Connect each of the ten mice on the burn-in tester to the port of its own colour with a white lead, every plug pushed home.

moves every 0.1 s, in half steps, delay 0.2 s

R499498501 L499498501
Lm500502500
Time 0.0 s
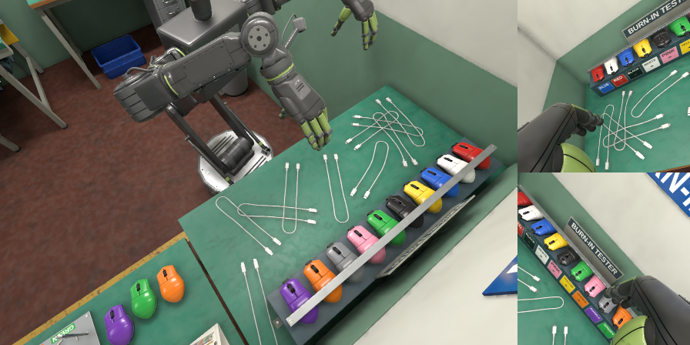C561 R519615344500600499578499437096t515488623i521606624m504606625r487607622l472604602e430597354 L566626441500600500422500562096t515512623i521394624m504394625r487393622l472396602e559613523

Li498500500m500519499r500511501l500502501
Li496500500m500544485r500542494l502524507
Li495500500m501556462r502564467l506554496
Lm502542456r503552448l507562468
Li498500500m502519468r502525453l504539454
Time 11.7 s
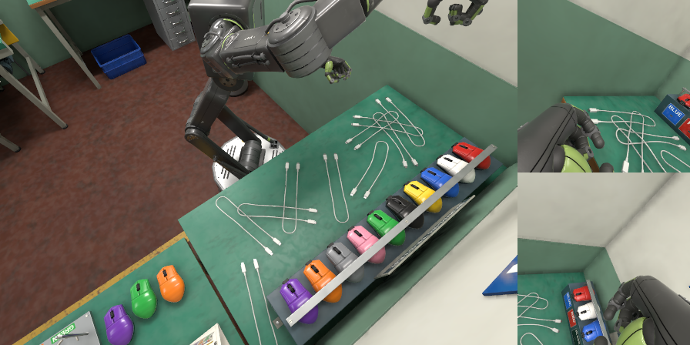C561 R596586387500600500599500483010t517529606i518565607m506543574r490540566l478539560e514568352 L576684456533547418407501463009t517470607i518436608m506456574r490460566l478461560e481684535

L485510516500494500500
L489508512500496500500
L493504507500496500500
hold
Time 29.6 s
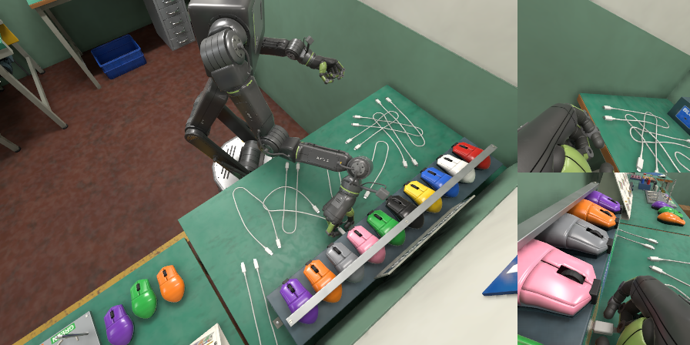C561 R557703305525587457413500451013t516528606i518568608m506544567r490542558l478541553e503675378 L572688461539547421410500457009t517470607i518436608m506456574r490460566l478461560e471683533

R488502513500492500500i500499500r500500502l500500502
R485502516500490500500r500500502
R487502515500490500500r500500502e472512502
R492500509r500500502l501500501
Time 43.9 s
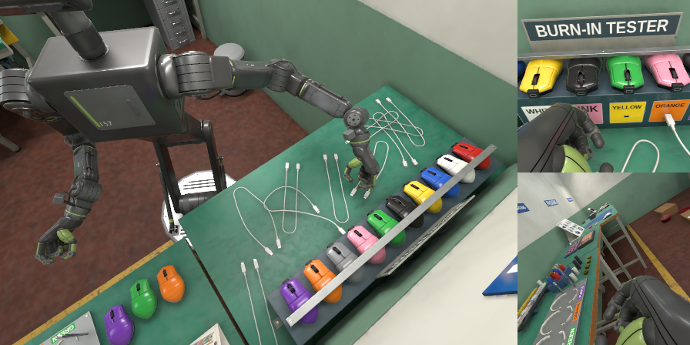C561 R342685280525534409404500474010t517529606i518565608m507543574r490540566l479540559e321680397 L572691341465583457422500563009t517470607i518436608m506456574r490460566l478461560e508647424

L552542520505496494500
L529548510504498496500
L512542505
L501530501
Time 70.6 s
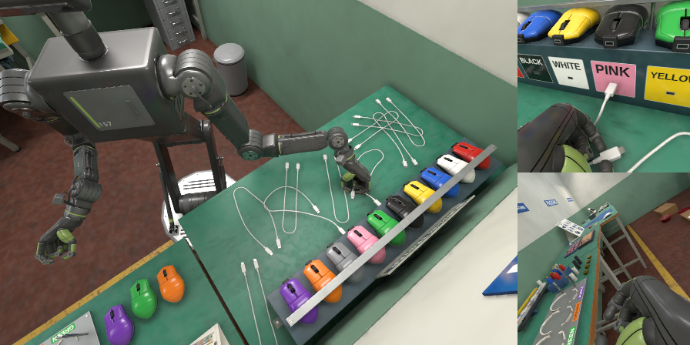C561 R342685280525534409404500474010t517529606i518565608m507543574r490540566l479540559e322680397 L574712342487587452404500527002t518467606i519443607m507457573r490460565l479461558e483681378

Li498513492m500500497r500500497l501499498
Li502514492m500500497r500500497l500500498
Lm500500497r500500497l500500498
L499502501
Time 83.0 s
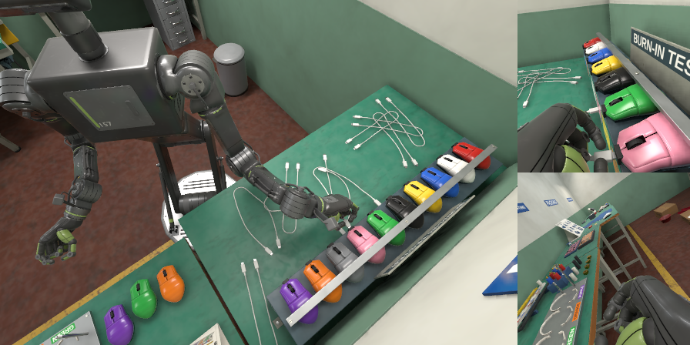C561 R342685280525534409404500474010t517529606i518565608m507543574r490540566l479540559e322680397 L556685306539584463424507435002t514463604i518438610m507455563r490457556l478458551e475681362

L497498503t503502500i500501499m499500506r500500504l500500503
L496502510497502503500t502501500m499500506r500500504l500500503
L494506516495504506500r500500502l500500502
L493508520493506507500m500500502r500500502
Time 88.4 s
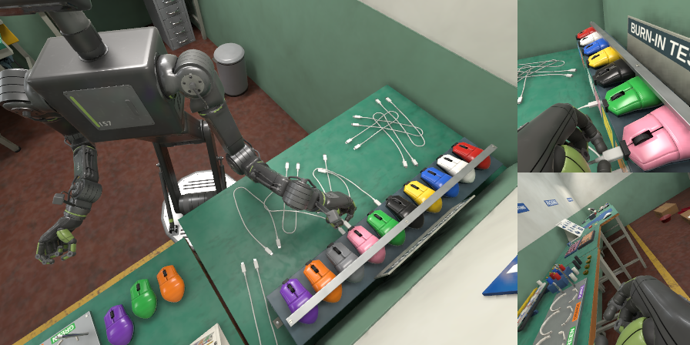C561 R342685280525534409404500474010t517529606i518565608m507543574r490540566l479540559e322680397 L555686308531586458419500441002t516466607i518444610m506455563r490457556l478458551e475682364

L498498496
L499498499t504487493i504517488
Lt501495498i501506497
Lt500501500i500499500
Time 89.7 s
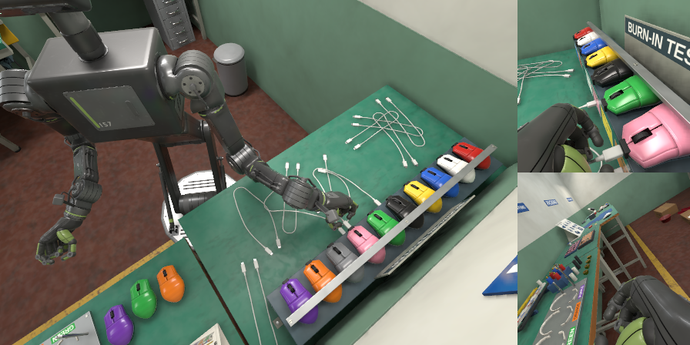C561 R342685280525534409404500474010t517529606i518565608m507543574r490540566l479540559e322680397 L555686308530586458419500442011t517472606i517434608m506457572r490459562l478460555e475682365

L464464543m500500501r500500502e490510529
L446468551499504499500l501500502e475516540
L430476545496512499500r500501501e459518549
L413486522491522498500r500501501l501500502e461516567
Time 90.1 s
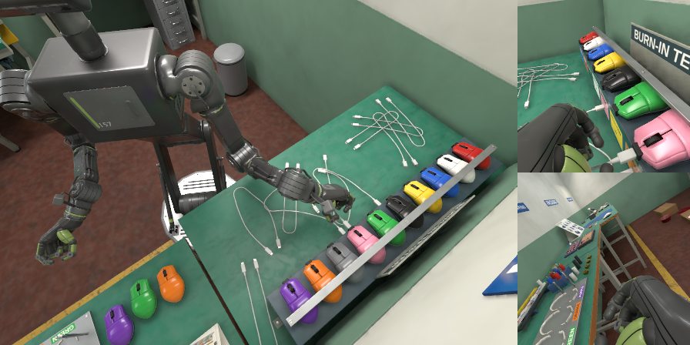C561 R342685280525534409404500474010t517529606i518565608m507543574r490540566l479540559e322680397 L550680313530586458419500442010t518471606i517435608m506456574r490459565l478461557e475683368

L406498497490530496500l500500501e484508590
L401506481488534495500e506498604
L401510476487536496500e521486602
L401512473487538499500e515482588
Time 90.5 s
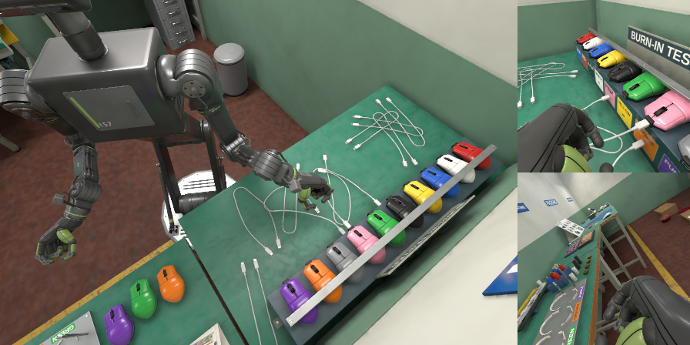C561 R342685280525534409404500474010t517529606i518565608m507543574r490540566l479540559e322681397 L533677318525583449411499455010t517471606i517435608m506457574r490460566l479461559e468686383

L399512472487538499500e498484571
L399510472487538499500e492486560
L401510473486538501500e502484555
L402510471486536501500e504484547
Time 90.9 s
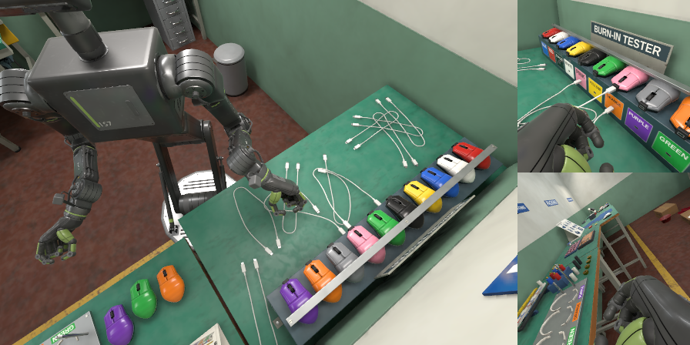C561 R342685280525534409404500474010t517529606i518565608m507543574r490540566l479540559e322680397 L510679312512577437402499480010t517471606i517435608m506457574r490460566l479461559e469683402

L402512471486536501500e496486537
L401510473487538502500e493488532
L402510474486538504500e493490526
L404510473486536504500e498494517
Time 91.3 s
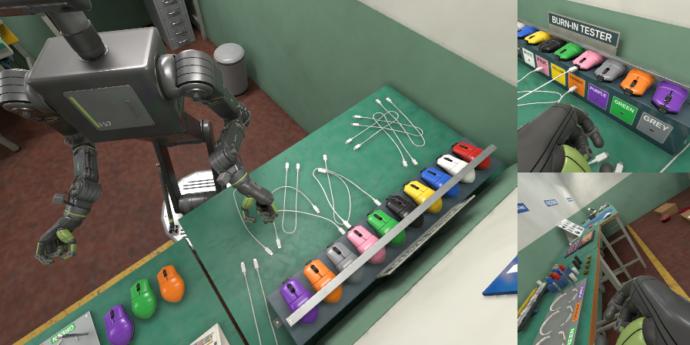C561 R342685280525534409404500474010t517529606i518565608m507543574r490540566l479540559e322680397 L488682306494570429400499508010t517471606i517435608m506457574r490460566l479461559e469680412

L404512473488536505500e505496507
L404510473489536506500e496500502
L404510473489538506500e494504495
L403510470488538508500e505506486
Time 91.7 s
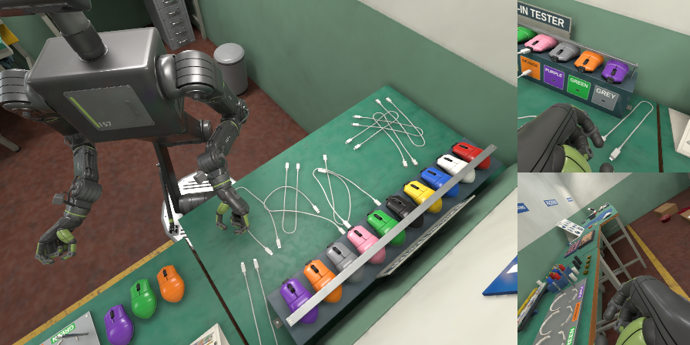C561 R342685280525534409404500474010t517529606i518565608m507543574r490540566l479540559e322681397 L466684300472562427406499534010t517471606i517435608m506457574r490460566l479461559e468679416

L405512471488536508500e514506478
L404512473489536506500e518508468
L406510473491536508500e519510461
L422508476491530508500e516510461
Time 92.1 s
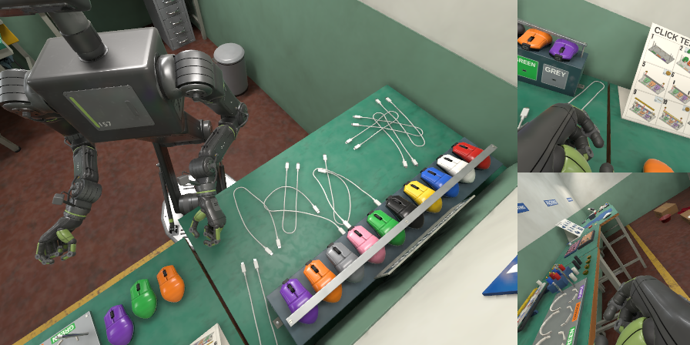C561 R342685280525534409404500474010t517529606i518565608m507543574r490540566l479540559e322680397 L443686294450554432419499559010t517471606i517435608m506457574r490460566l479461559e467680413

L444506482493522505500
L471504490497512503500
hold
hold
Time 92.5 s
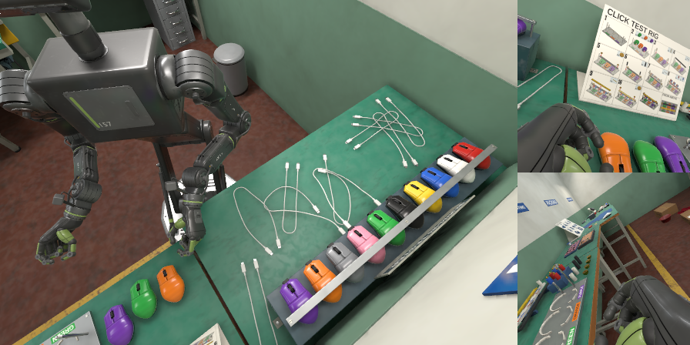C561 R342685280525534409404500474010t517529606i518565608m507543574r490540566l479540559e322681397 L427687290435548441433500574010t517471606i517435608m506457574r490460566l479461559e470682405

hold
hold
hold
L503500497
hold
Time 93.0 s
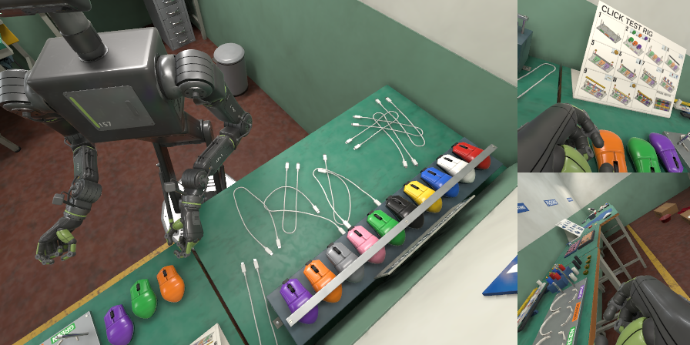C561 R342685280525534409404500474010t517529606i518565608m507543574r490540566l479540559e322681397 L425687289432547443435500576010t517471606i517435608m506457574r490460566l479461559e471682405

hold
hold
B500501501
B499506505
B499512511
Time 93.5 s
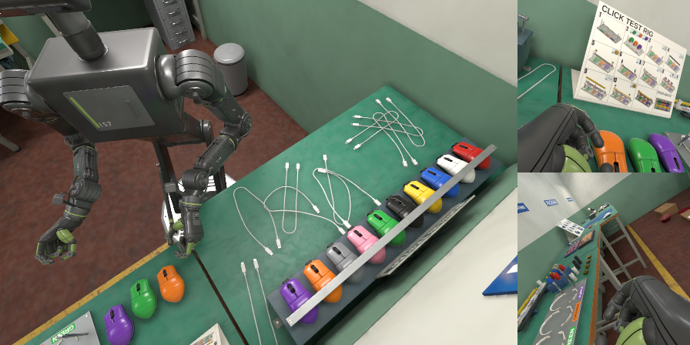C561 R342685280525534409404500474010t517529606i518565608m507543574r490540566l479540559e321681397 L425687289432547443435500576010t517471606i517435608m506457574r490460566l479461559e471682404

B498519517
B497525523
B496531529
L503498500 B495536534
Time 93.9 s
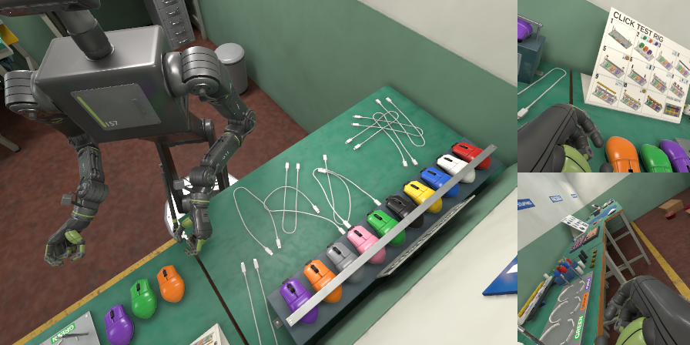C561 R352685279528534410405500470009t517529606i518565608m507543574r490540566l479540559e326681396 L434688291435547440432500574010t517471606i517435608m506457574r490460566l479461559e475682408

B494541538
B493546543
B492551548
B491554551
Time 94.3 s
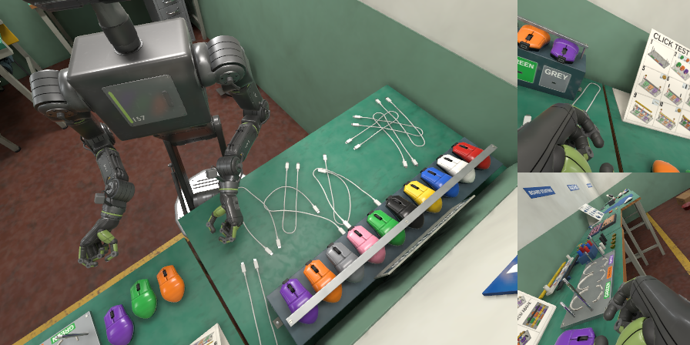C561 R376685279536534413408500461010t517529606i518565608m507543574r490540566l479540559e341681393 L457687298441547435426500567010t517471606i517435608m506457574r490460566l479461559e488683419

B491558554
B490561557
B490563560
B489565561
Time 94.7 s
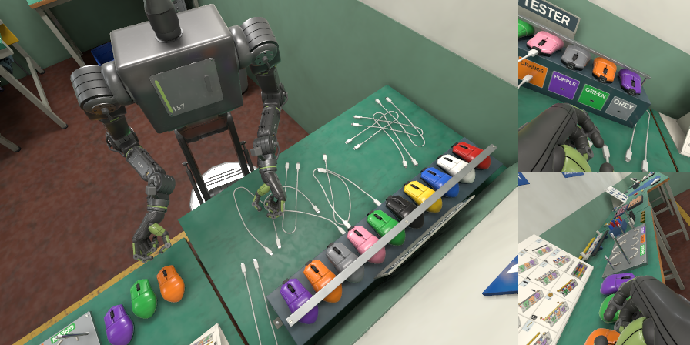C561 R417685283549534420415500447010t517529606i518565608m507543574r490540566l479540559e364681390 L493687315451547426416500555010t517471606i517435608m506457574r490460566l479461559e505683439

B489567562
B489567563
B488567564
B488567563
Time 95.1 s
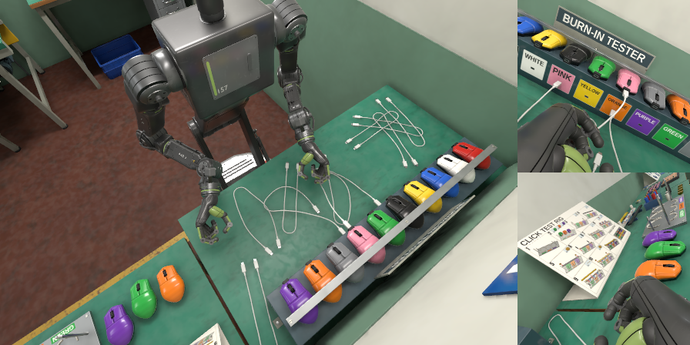C561 R464685297563534430426500433010t517529606i518565608m507543574r490540566l479540559e392681393 L533688343466547418408500538010t517471606i517435608m506457574r490460566l479461559e521683467

B489566562
B490564560
B490562559
B490559556
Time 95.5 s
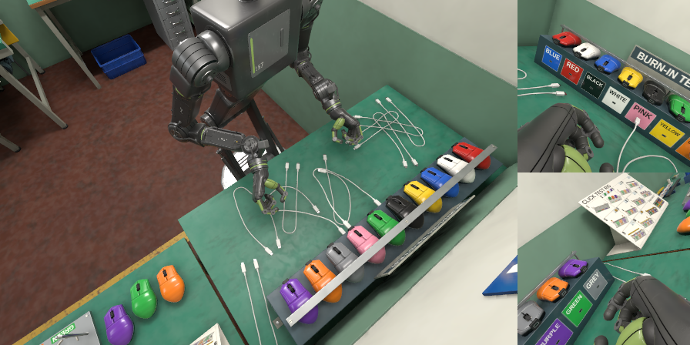C561 R509685321576534444441500420010t517529606i518565608m507543574r490540566l479540559e420681400 L568687379482547413402500520010t517471606i517435608m506457574r490460566l479461559e532683498

B491556552
B492553549
B493548545
B494543541
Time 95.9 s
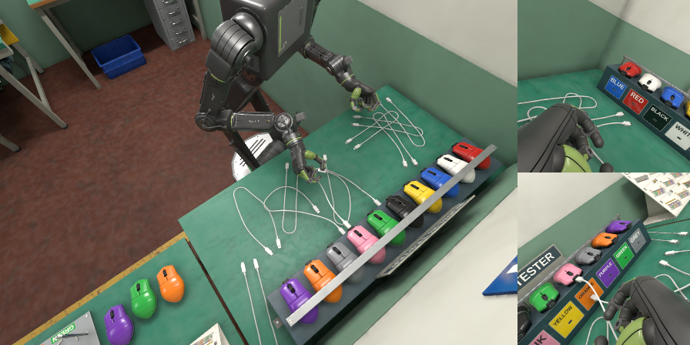C561 R548685352585534459457500410010t517529606i518565608m507543574r490540566l479540559e443681411 L595687421499547412400500501010t517471606i517435608m506457574r490460566l479461559e537683528

B495538536
B495533531
B496527525
B497522520
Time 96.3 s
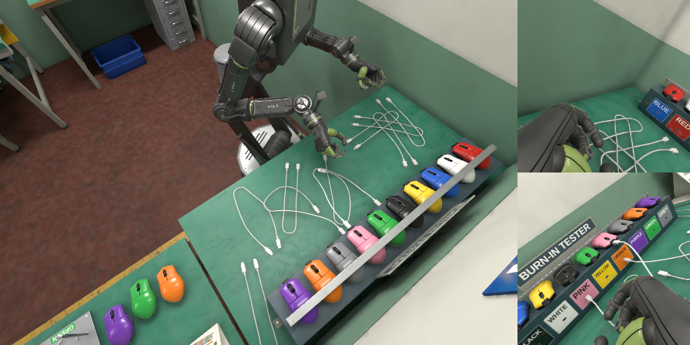C561 R569685375589534470468500405010t517529606i518565608m507543574r490540566l479540559e459681422 L608687449510547412401500489010t517471606i517435608m506457574r490460566l479461559e537683549

B498516514
B499509508
hold
hold
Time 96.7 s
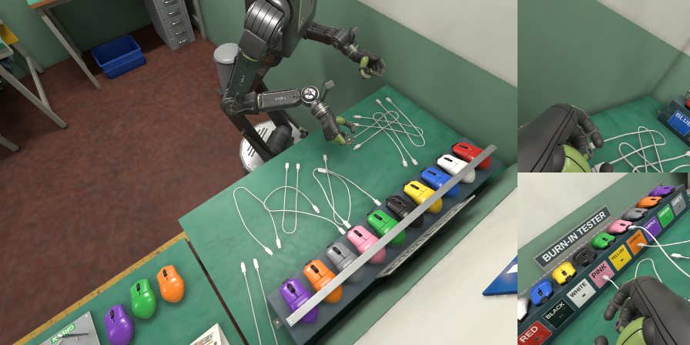C561 R577685387591534475473500404010t517529606i518565608m507543574r490540566l479540559e466681429 L612687462515546413401500483010t517471606i517435608m506457574r490460566l479461559e536683561

hold
hold
hold
R514498515499486504500
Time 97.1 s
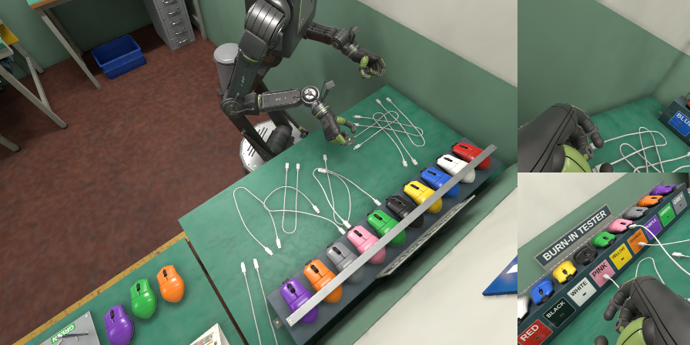C561 R578685387591534475474500403010t517529606i518565608m507543574r490540566l479540559e466681429 L612687463515547413401500483010t517471606i517435608m506457574r490460566l479461559e536683561

R525500526499470510500
R537500536501456514500
R548500546501444517500e507476393
R554500551500438518500e521468374
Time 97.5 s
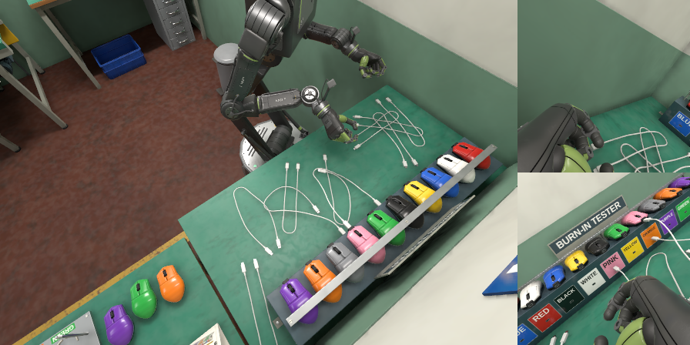C561 R581685390592537485484498401009t517529606i518565608m507543574r490540566l479540559e465680424 L612687463515547413401500483010t517471606i517435608m506457574r490460566l479461559e536683561

R555502552497438519500e537462375
R555500552495438517500e552456382
R554500554492438517500e565450389
R554502554491438516500e577446399
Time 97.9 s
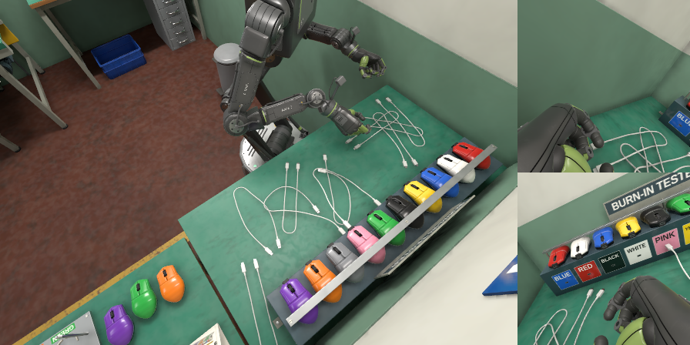C561 R591686403584549523528498404009t517529606i518565608m507543574r490540566l479540559e470674401 L612687463515547413401500483010t517471606i517435608m506457574r490460566l479461559e536683561

R554502554489438515500e587444412
R555502552487440515500
R555504552485440514500
R554504554485438511500
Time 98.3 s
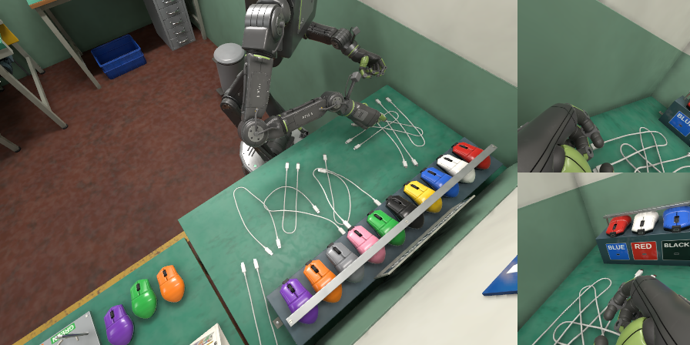C561 R603688417555562556572498431009t517529606i518565608m507543574r490540566l479540559e486663379 L612688463515547413402500483010t517471606i517435608m506457574r490460566l479461559e536683561

R555506555485438508500
R555506555483438507500
R555506555480438504500
R557506556480438501500
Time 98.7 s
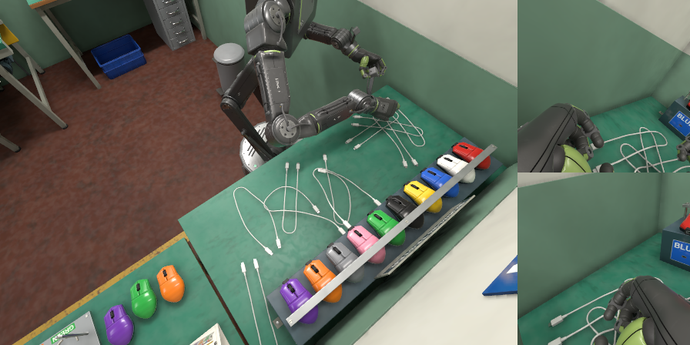C561 R614690429522572565595499470009t517529606i518565608m507543574r490540566l479540559e510651370 L612687463515547413402500483010t517471606i517435608m506457574r490460566l479461559e536683561

R556506558482438500500
R553510558481438497500
R548518557483442495500
R535532545487456496500
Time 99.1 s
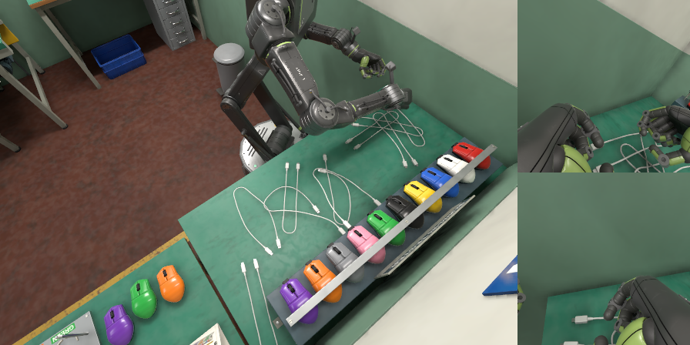C561 R625693440492582557599499516009t517529606i518565608m507543574r490540566l479540559e536642374 L612688463515547413402500483010t517471606i517435608m506457574r490460566l479461559e536683561

R521546527491472498500
R508548512496486499500
R500536503
R499518499
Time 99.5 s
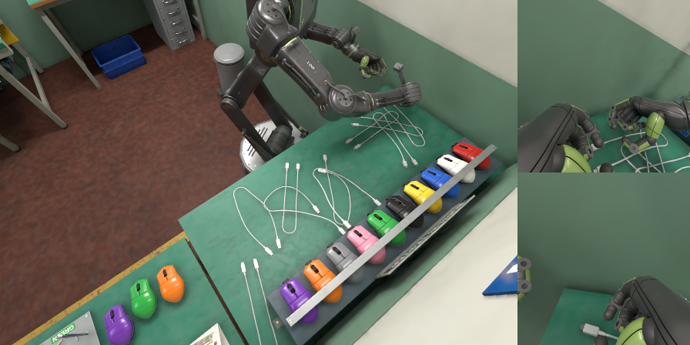C561 R632701448477586545590501544009t517529606i518565608m507543574r490540566l479540559e551645389 L612688463515547413401500483010t517471606i517435608m506457574r490460566l479461559e536683561

hold
hold
hold
hold
hold
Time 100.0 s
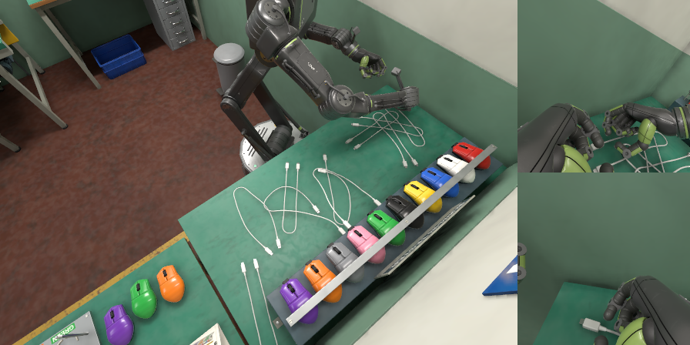C561 R632705448477586545590500544009t517529606i518565608m507543574r490540566l479540559e552648392 L612688463515547413401500483010t517471606i517435608m506457574r490460566l479461559e536683561

R496496499
hold
hold
R499498501
hold
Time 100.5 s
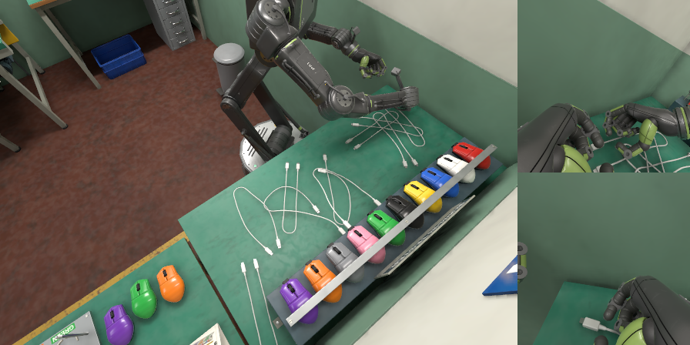C561 R632705448478586545590500544009t517529606i518565608m507543574r490540566l479540559e552648392 L612688463515547413401500483010t517471606i517435608m506457574r490460566l479461559e536683561

hold
Re493514507
Re488530516
Re487538523
Re487538526
Re489536530
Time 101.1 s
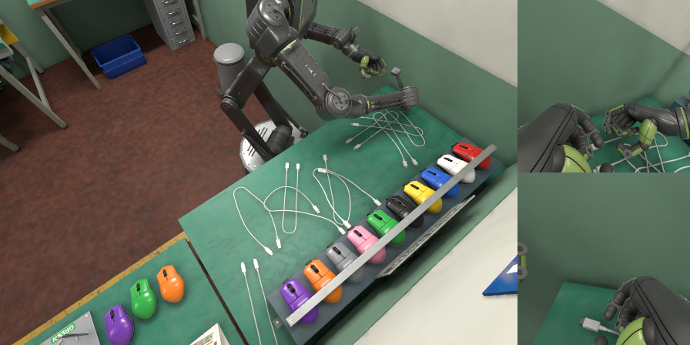C561 R632705448478586545590500544009t517529606i518565608m507543574r490540566l479540559e551651394 L612688463515547413401500483010t517471606i517435608m506457574r490460566l479461559e536683561

R499498501e491534535
Re491532537
Re492532539
R497498500499500499500e495528541
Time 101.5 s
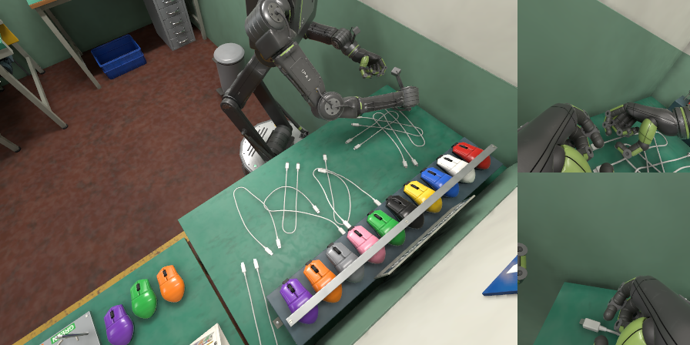C561 R632705448478586545590500544009t517529606i518565608m507543574r490540566l479540559e548659400 L612688463515547413401500483010t517471606i517435608m506457574r490460566l479461559e536683561

Re497526545
Re501522547
R499498501e503518548
Re504514549
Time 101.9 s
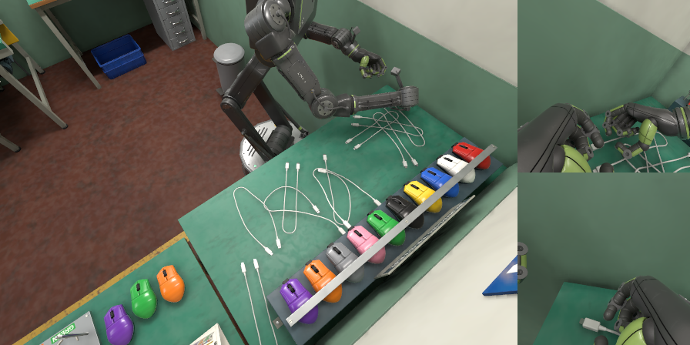C561 R632705448478587545590500544009t517529606i518565608m507543574r490540566l479540559e547665409 L612688463515547413401500483010t517471606i517435608m506457574r490460566l479461559e536682561

Re507510549
hold
hold
hold
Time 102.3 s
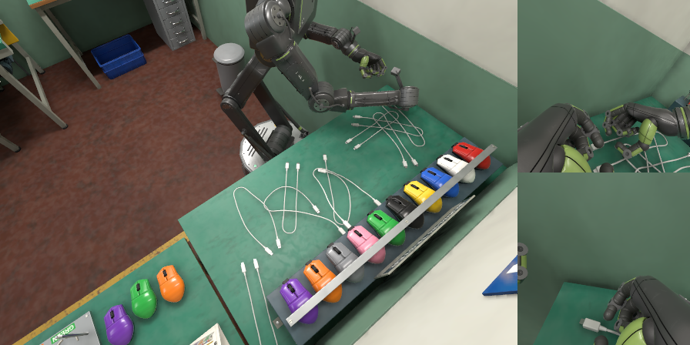C561 R632705448478587545590500544009t517529606i518565608m507543574r490540566l479540559e547669420 L612688463515547413401500483010t517471606i517435608m506457574r490460566l479461559e536683561

R500510508500496500500t500498500i500502500
R505520518501494499500e513490498
R507524519501494499500e512488492
R504524514500496500500e511488491
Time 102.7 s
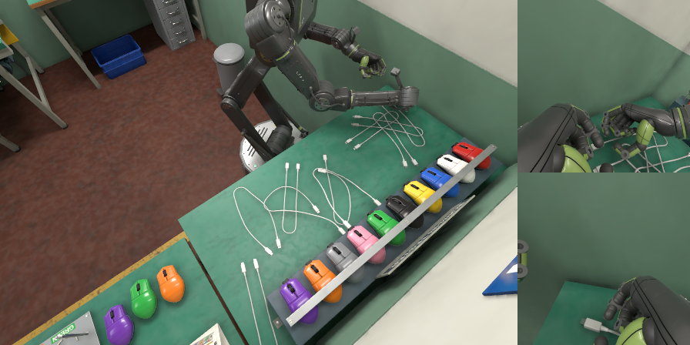C561 R632707450477587544589500546011t517529606i517566608m507543574r490540566l479540559e548669421 L612688463515547413401500483010t517471606i517435608m506457574r490460566l479461559e536682561

R500522508e508492494
R499518501e505494494
R497510500e501498496
R497502500e501500499
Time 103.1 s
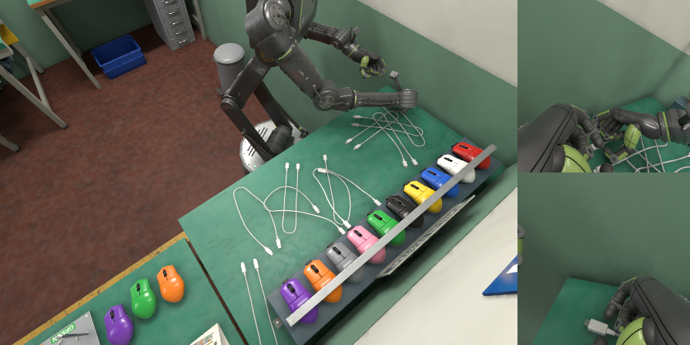C561 R634712452476587544588500548012t517528606i518567608m507543574r490540566l479540559e550666420 L612688463515547413401500483010t517471606i517435608m506457574r490460566l479461559e536682561

hold
Rt500505500i500495500
hold
hold
Ri501496500
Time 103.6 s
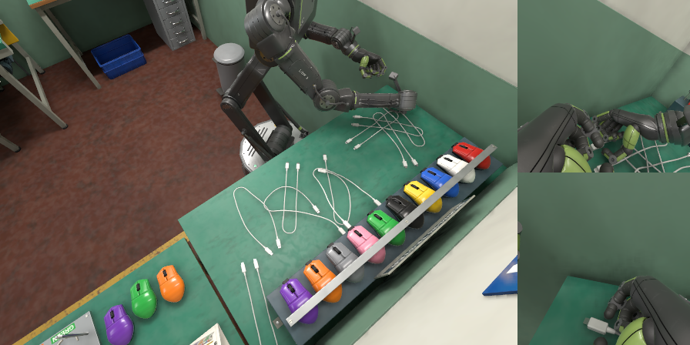C561 R634713452476587544588500548012t518527606i518566607m507543574r490540566l479540559e550666419 L612688463515547413401500483010t517471606i517435608m506457574r490460566l479461559e536682561

Ri501496500
Rt500501501i501496501
Rt499503501i500496501
Rt499502500i499500500
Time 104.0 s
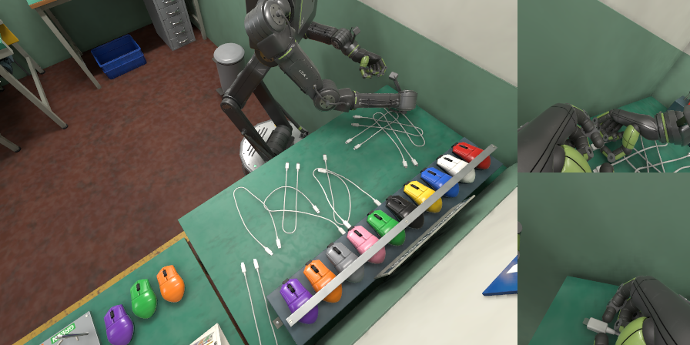C561 R634713452476587544588500548004t518532606i519560607m507543574r490540566l479540559e550666419 L612688463515547413401500483010t517471606i517435608m506457574r490460566l479461559e536682561

Rt500504498i500496498m500500499r500500499
Rt501509495i502491494m500500497r500500497l500500498
Rt502512493i503487492
Rt501512494i502488493m500500497r500500497l501500497
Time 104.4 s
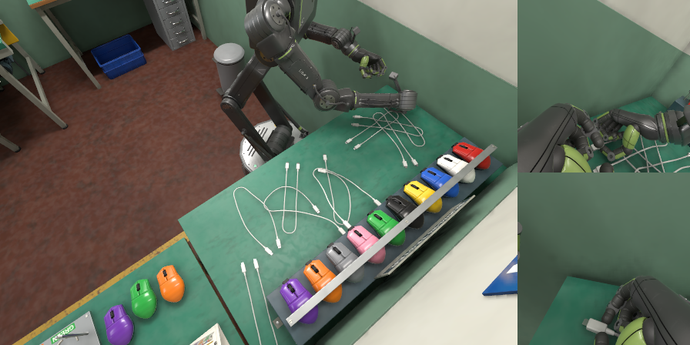C561 R634713452476587544588500548002t518534606i518559608m507543574r490540566l479540559e550666419 L612688463515547413401500483010t517471606i517435608m506457574r490460566l479461559e536682561

Rt501513494i502487493m500500497r500500497
Rm500500497l501501498
Rt501513493m500500497r500500497l500500498
Rm500500497l500500498
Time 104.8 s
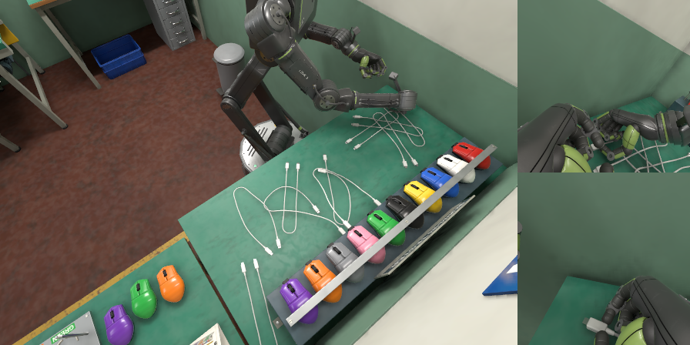C561 R634713452476587544588500548001t518534606i518558607m507544570r490540562l479540556e550666419 L612688463515547413401500483010t517471606i517435608m506457574r490460566l479461559e536682561

R497496500m500500497r500501497l500500498
R497484500e499498489
R496470496500502500500t501510495i500489494m500500497r500501497l500501498e492500476
R486454480500514500500t500505497i499493496l500501498
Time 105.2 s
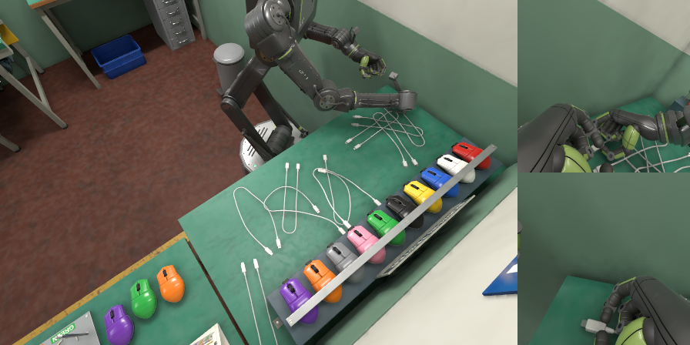C561 R634713452476587544588500548001t518535606i521558608m507544566r490540560l479540554e550666419 L612688463515547413401500483010t517471606i517435608m506457574r490460566l479461559e536682561

R474448460500528500500t500505498m500501498r500501498
R460456434500546500500l500501499e417530431
R446464419501556501500t501507497i501492496m500501499r500501499e398528422
R442468415503560500500t501509496i502491495r499502499
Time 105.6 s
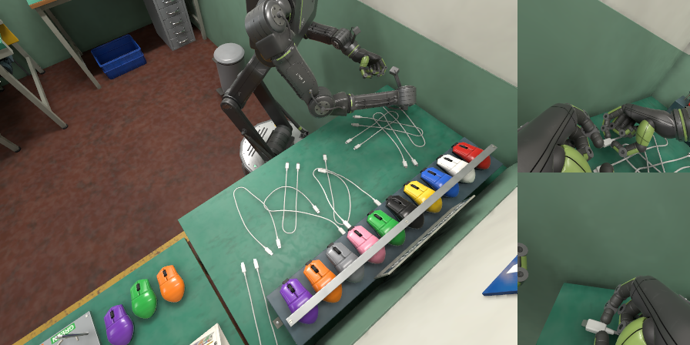C561 R631704448481587546593500538002t518534606i519558608m507544563r490541557l478541551e544669412 L612688463515547413401500483010t517471606i517435608m506457574r490460566l479461559e536683561

R446468417503562500500t501510495i502490494
R447468418501562501500t501512494i502488493
R447468418501562501500t501513493i501487492
R445468418500562500500
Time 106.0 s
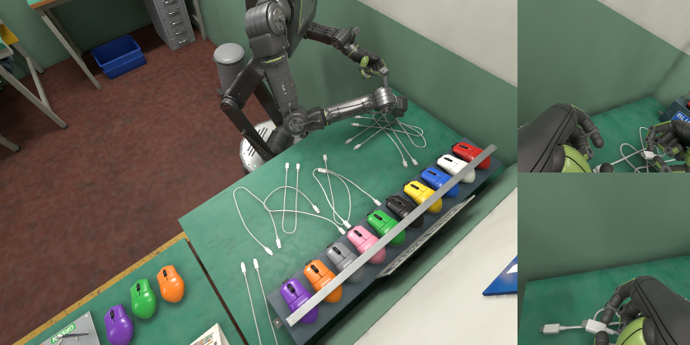C561 R620697430503586551600500494002t518534606i520558608m507545563r490543556l478542551e521676400 L612688463515547413401500483010t517471606i517435608m506457574r490460566l479461559e536683561

R446468419499562501500t502513493
R447470418500562503500
R447472418501562501500
R447478418500564500500
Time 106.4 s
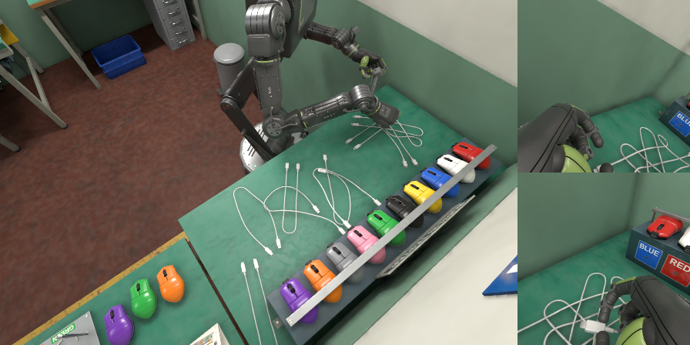C561 R609690412526586544586499449001t517535606i523557608m507545563r490543556l478542551e504679399 L612687463515547413401500483010t517471606i517435608m506457574r490460566l479461559e536683561

R446486417499564501500
R447496415499564501500
R447506415500566500500
R446514417501566501500
